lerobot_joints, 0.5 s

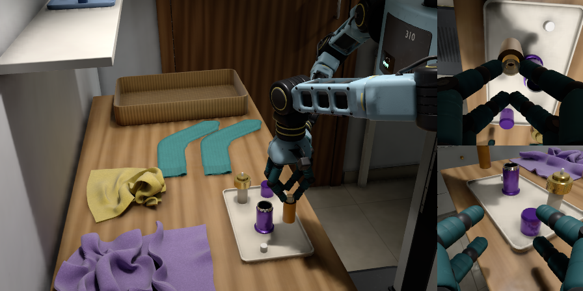R joints 1 58 -54 122 10 5 112, 363 -37 845, 49 85 -21, 87 -50 0, 49, tips 19 -32 131, 19 32 131, -19 32 131, -19 -32 131. L joints 106 46 -116 114 -85 73 69, 423 162 903, 0 0 -100, 100 5 0, 12, tips 19 15 130, 19 -14 131, -19 -7 130, -19 6 130. Torso joints 678. Base. Camera 676 950 1466, -12 -87 -48, -99 15 -3
{"right_j1.pos": 1.3, "right_j2.pos": 58.2, "right_j3.pos": -53.9, "right_j4.pos": 122.0, "right_j5.pos": 10.1, "right_j6.pos": 5.2, "right_j7.pos": 112.0, "right_grip.pos": 44, "right_thumb_x.pos": 18.6, "right_thumb_y.pos": -32.4, "right_thumb_z.pos": 130.8, "right_index_x.pos": 18.6, "right_index_y.pos": 32.4, "right_index_z.pos": 131.3, "right_middle_x.pos": -18.6, "right_middle_y.pos": 32.4, "right_middle_z.pos": 131.3, "right_ring_x.pos": -18.6, "right_ring_y.pos": -32.5, "right_ring_z.pos": 131.3, "left_j1.pos": 106.0, "left_j2.pos": 45.6, "left_j3.pos": -115.7, "left_j4.pos": 114.4, "left_j5.pos": -85.4, "left_j6.pos": 72.8, "left_j7.pos": 68.6, "left_grip.pos": 11, "left_thumb_x.pos": 18.6, "left_thumb_y.pos": 14.8, "left_thumb_z.pos": 130.5, "left_index_x.pos": 18.6, "left_index_y.pos": -13.7, "left_index_z.pos": 130.7, "left_middle_x.pos": -18.6, "left_middle_y.pos": -6.6, "left_middle_z.pos": 130.2, "left_ring_x.pos": -18.6, "left_ring_y.pos": 5.9, "left_ring_z.pos": 130.2, "t1.pos": 678.0, "forward.pos": 0.0, "left.pos": 0.0, "turn_left.pos": 0.0}

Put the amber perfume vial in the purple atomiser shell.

{"right_j1.pos": 1.2, "right_j2.pos": 58.2, "right_j3.pos": -53.8, "right_j4.pos": 122.1, "right_j5.pos": 10.1, "right_j6.pos": 5.2, "right_j7.pos": 111.9, "right_grip.pos": 44, "right_thumb_x.pos": 18.6, "right_thumb_y.pos": -32.6, "right_thumb_z.pos": 131.2, "right_index_x.pos": 18.6, "right_index_y.pos": 32.2, "right_index_z.pos": 131.4, "right_middle_x.pos": -18.6, "right_middle_y.pos": 32.2, "right_middle_z.pos": 131.4, "right_ring_x.pos": -18.6, "right_ring_y.pos": -32.2, "right_ring_z.pos": 131.4, "left_j1.pos": 104.8, "left_j2.pos": 34.2, "left_j3.pos": -111.2, "left_j4.pos": 101.4, "left_j5.pos": -80.3, "left_j6.pos": 75.4, "left_j7.pos": 66.6, "left_grip.pos": 0, "left_thumb_x.pos": 18.6, "left_thumb_y.pos": 9.3, "left_thumb_z.pos": 128.9, "left_index_x.pos": 18.6, "left_index_y.pos": -4.2, "left_index_z.pos": 127.2, "left_middle_x.pos": -18.6, "left_middle_y.pos": 1.4, "left_middle_z.pos": 126.7, "left_ring_x.pos": -18.6, "left_ring_y.pos": -1.6, "left_ring_z.pos": 126.7, "t1.pos": 678.0, "forward.pos": -0.1, "left.pos": -0.1, "turn_left.pos": 0.0}
